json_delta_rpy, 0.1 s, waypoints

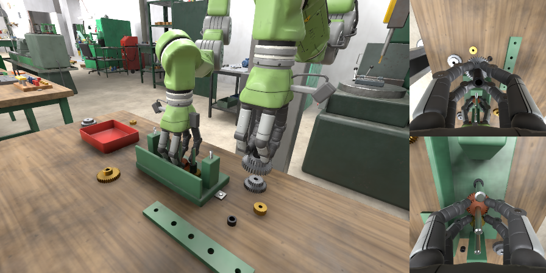R 508 -3 893, -1 0 -100, -100 -4 1, 23, tips 18 -19 147, 18 20 147, -18 19 146, -18 -19 146. L 512 197 993, 0 0 -100, 100 -1 0, 9, tips 20 11 146, 18 -14 147, -18 -6 143, -18 6 143. Base. Camera 832 311 1176, -72 -54 -44, -61 79 3

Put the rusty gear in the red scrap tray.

{"right": {"position": {"x": -1.0, "y": -0.1, "z": -8.0}, "rotation": {"roll": 0.2, "pitch": 0.0, "yaw": -0.6}, "thumb": {"thumb_x": -0.2, "thumb_y": -1.4, "thumb_z": -0.1}, "index": {"index_x": 0.0, "index_y": -0.6, "index_z": 0.0}, "middle": {"middle_x": 0.0, "middle_y": -0.1, "middle_z": 0.1}, "ring": {"ring_x": 0.0, "ring_y": 0.1, "ring_z": 0.0}}, "left": {"position": {"x": 0.1, "y": 0.3, "z": 1.3}, "rotation": {"roll": 0.1, "pitch": -0.1, "yaw": 0.0}, "grip": 0.01, "thumb": {"thumb_x": -1.0, "thumb_y": -7.0, "thumb_z": -3.0}, "index": {"index_x": 0.0, "index_y": 14.0, "index_z": -6.0}, "middle": {"middle_x": 0.0, "middle_y": 5.0, "middle_z": -2.0}, "ring": {"ring_x": 0.0, "ring_y": -4.9, "ring_z": -1.9}}, "base": {"forward": 1.0, "left": 0.4, "turn_left": 0.0}}
